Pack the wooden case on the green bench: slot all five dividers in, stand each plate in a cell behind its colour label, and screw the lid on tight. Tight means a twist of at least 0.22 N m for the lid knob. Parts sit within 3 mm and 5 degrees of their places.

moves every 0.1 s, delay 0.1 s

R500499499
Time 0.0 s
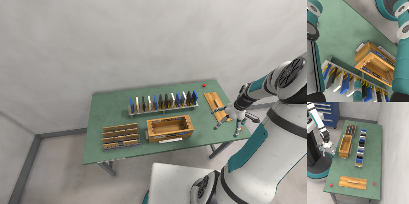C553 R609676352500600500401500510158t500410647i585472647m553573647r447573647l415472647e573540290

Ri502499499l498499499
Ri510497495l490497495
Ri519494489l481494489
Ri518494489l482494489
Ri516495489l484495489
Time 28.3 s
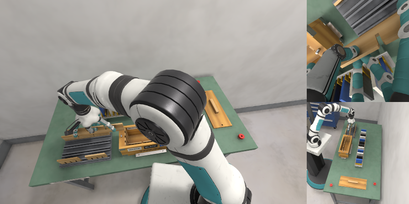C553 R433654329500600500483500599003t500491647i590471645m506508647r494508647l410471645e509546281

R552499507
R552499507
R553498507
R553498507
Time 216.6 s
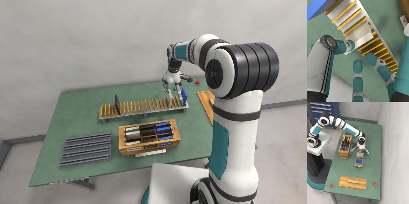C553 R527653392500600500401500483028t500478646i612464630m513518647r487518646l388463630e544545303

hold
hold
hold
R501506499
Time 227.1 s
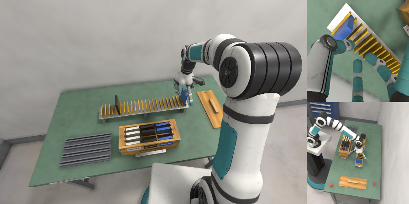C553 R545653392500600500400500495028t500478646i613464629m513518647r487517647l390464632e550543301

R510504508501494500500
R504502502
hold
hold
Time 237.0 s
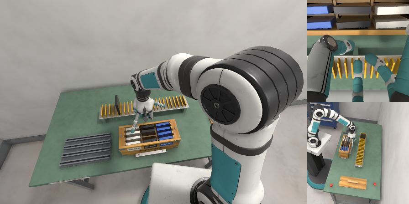C553 R487660352501600499426501567028t500478646i613463629m513518646r487518646l387463629e534537283

R457492527501473501500
R457492527501473501500
R457493527501473501500
R456493528501473501500
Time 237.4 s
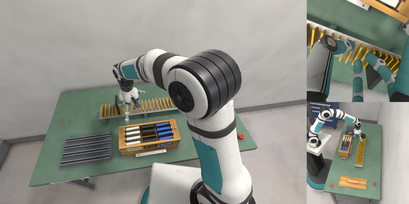C553 R468657364501600499405501531028t500478646i613463629m513518646r487518646l387463629e524544293

R457492528501474501500
R459493526500475501500
R468494520500480501500
R479496513501486501500
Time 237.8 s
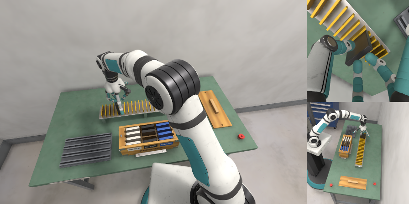C553 R451654375500600499400500496028t500478646i613463629m513518646r487518646l387463629e513556302

R490497505501493501500
hold
hold
hold
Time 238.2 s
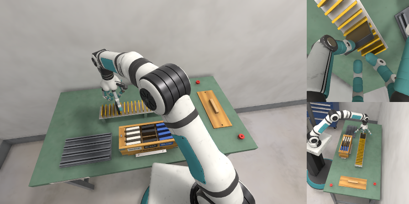C553 R445654378500600500401500483028t500478646i613463629m513518646r487518646l387463629e509561305

R501506500
R501513500501500500500
R501515499
R501513498t500501500m499499500r501499500
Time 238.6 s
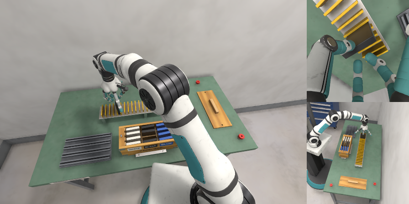C553 R445657379500600500401500483028t500478646i613463629m513518646r487518646l387463629e509561306

R501509499t500504500m497496500r503497500
R501504499
Rt500504500m497496500r503496500
Rt500504500m497496500r502496500
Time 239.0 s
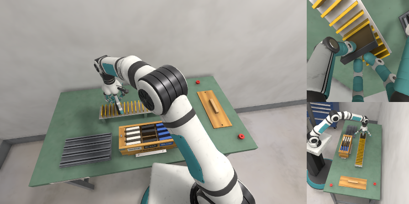C553 R445661379500600500401500483021t500482646i613463629m511515647r489516646l387463629e508563306

Rt500504500m497496500r502496500
Rt500504500m497496500r503496500
Rt500499500m500500499r503496500
Rt500503499m498497498r502498499
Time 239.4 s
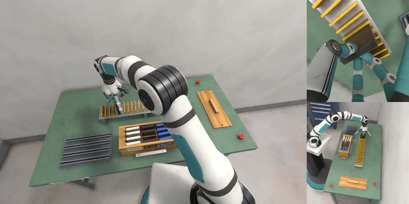C553 R445661379500600500401500483014t500485647i613463629m509512648r491512647l387463629e508563306

Rt500509495i498501502m495493495r504494496l502501502
Rt500515491i495502505m493489493r506491493l505502505
Rt500516490i493502506m493488492r506490492l507502506
Rt500515491i493502506m493488493r506490493l507502506
R501498498i494502505l506502505
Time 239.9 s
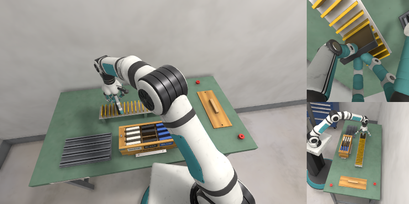C553 R445661379500600500401500483011t500486646i610464632m507511646r493511646l390464632e508563306

R501497498i494502505l506502505
hold
hold
hold
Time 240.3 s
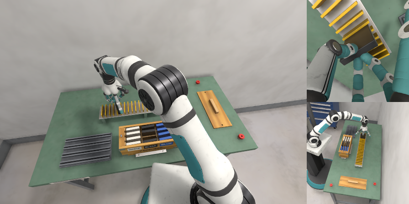C553 R445661379500600500401500483011t500486646i602467639m507511646r493511646l398467639e508562306

R501490499
R501480496500501500500i499501501m495488493r505489494l501500501
R503473485500506500500
R505470473500512500500
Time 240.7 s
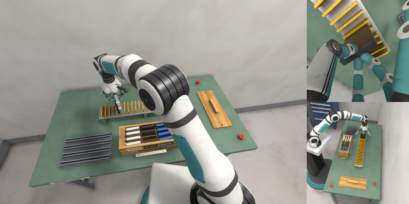C553 R445657378500600500401500484011t500486646i601467639m507511646r493511646l399467639e509561305

R508471463500517500500
R512476458500520500500
R519484459499523500500
R527489465499526500500
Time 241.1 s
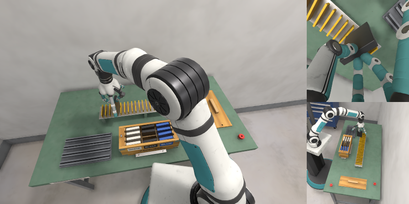C553 R447647366500600501400500504011t500486646i600468640m507511646r493511646l401468641e515549294

R533494471499527500500
R536496474499527499500
R536497476499527499500m495488493r504489493l499500499
R536498476500527500500
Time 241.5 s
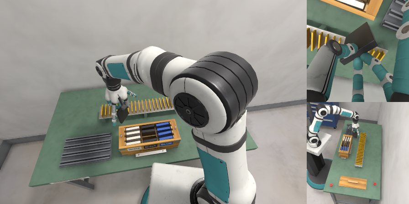C553 R459644352499600500409499542011t500486646i600468640m507511646r493511646l402468641e526539283

R536498476500527500500
R536497476499527499500
R536497476499527499500
R536498476499527499500
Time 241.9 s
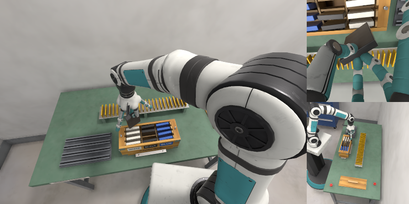C553 R477643341500600500438500578011t500486646i600468640m507511646r492511646l405469643e537533273

R536498476500527499500m496487493
R534498478500525500500
R525502484499518500500
R515507491499511499500
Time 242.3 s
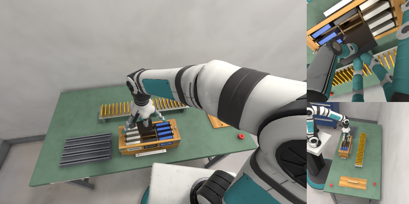C553 R492643331500600500473500596011t500486646i600468640m507510646r493511646l405469643e548531261

R506506496500505499500
hold
hold
Rm497487493r503488493
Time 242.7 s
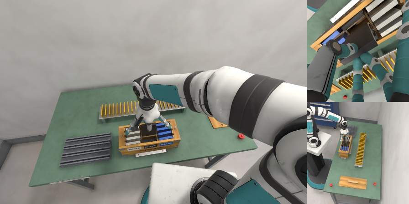C553 R496645329500600500484501599011t500486646i600468640m507510646r493511646l405469643e549530260

hold
hold
R501499500
hold
R501499500
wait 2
R502500500500500501500
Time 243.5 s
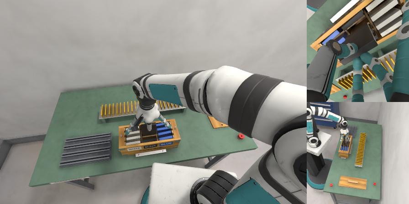C553 R496645329501600499483501599011t500486646i600468640m508510646r492510646l405469643e549530260

R502502500499501502500
R502502500499501502500
R502504500500501502500
R502511500
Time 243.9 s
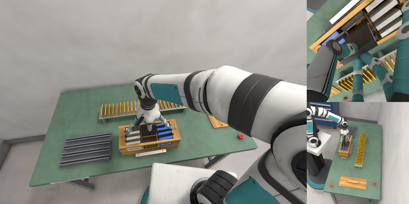C553 R496646329499600499484501599011t500486646i600468640m508510646r492510646l405469643e549530260

R501520500
R501533500
R501543499
R502543500500498501500
